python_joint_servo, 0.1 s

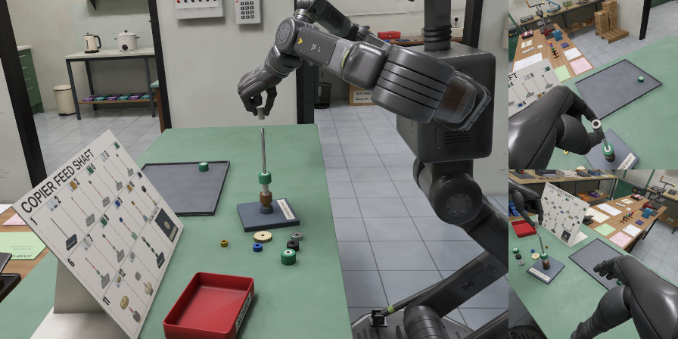R joints 121 71 -80 118 115 -72 39, 375 -193 338, -16 39 -91, 92 39 0, 96, tips 15 -12 123, 21 106 124, 4 106 125, -13 107 122, -28 104 102. L joints 125 59 -98 118 94 -59 64, 453 137 285, -5 -42 -91, -99 13 0, 3, tips 15 -34 124, 16 -58 126, 7 -45 62, -10 -43 56, -22 -42 51. Torso joints 251. Base. Camera 364 1199 540, 10 -93 -35, -99 -8 -6
right.servo_j([2.116, 1.239, -1.398, 2.054, 2.011, -1.265, 0.676])
right.gripper.move(0.096)
right.move_thumb(0.015, -0.012, 0.123)
right.move_index(0.021, 0.106, 0.124)
right.move_middle(0.004, 0.106, 0.125)
right.move_ring(-0.013, 0.107, 0.122)
right.move_little(-0.028, 0.104, 0.102)
left.servo_j([2.184, 1.026, -1.713, 2.055, 1.642, -1.024, 1.122])
left.gripper.move(0.003)
left.move_thumb(0.015, -0.034, 0.124)
left.move_index(0.016, -0.058, 0.126)
left.move_middle(0.007, -0.045, 0.062)
left.move_ring(-0.010, -0.043, 0.056)
left.move_little(-0.022, -0.042, 0.051)
torso.move(0.251)
base.move(0.000, 0.000, 0.000)

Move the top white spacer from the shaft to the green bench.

left.servo_j([2.171, 1.067, -1.686, 1.956, 1.719, -1.058, 0.965])
left.gripper.move(0.000)
left.move_thumb(0.016, -0.046, 0.120)
left.move_index(0.019, -0.043, 0.120)
